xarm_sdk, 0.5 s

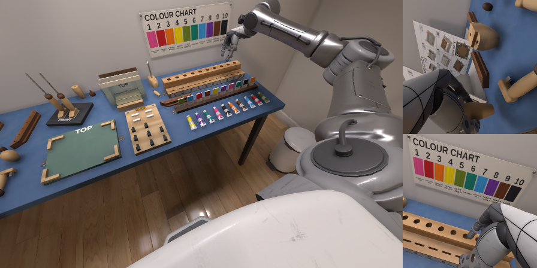R 740 -482 166, 6 34 -94, 99 -14 1, 19, tips 14 26 134, 16 76 136, 6 47 80, -11 44 71. L 530 669 73, -15 70 -70, -97 -24 -3, 16, tips 15 -28 134, 17 -74 135, 7 -47 74, -11 -44 66. Base. Head -27 52. Camera 121 -34 507, 55 -28 -79, -45 -89 0
right.set_servo_cartesian([740.4, -482.4, 165.8, 179.3, -20.2, 82.2])
right.set_gripper_position(157)
right.move_thumb(14.5, 25.8, 134.4)
right.move_index(16.3, 75.7, 135.9)
right.move_middle(6.4, 46.8, 80.2)
right.move_ring(-10.8, 43.6, 71.3)
left.set_servo_cartesian([530.3, 668.5, 72.8, -177.4, 45.9, -74.2])
left.set_gripper_position(129)
left.move_thumb(14.9, -28.1, 133.5)
left.move_index(17.1, -73.5, 135.1)
left.move_middle(7.0, -46.7, 74.2)
left.move_ring(-10.6, -43.5, 66.2)
base.move(0.0, 0.0, 0.0)
head.move(-27.0, 52.0)

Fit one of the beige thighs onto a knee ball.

right.set_servo_cartesian([740.5, -482.5, 165.6, 179.3, -20.2, 82.2])
right.set_gripper_position(156)
right.move_thumb(14.0, 26.0, 134.3)
right.move_index(16.1, 75.4, 135.8)
right.move_middle(6.2, 46.9, 80.4)
right.move_ring(-10.8, 44.0, 71.0)
left.set_servo_cartesian([582.2, 599.0, 128.7, -177.2, 45.9, -85.3])
left.set_gripper_position(8)
left.move_thumb(14.9, -41.2, 130.6)
left.move_index(18.6, -60.7, 132.1)
left.move_middle(7.1, -46.8, 69.3)
left.move_ring(-10.6, -44.9, 61.3)
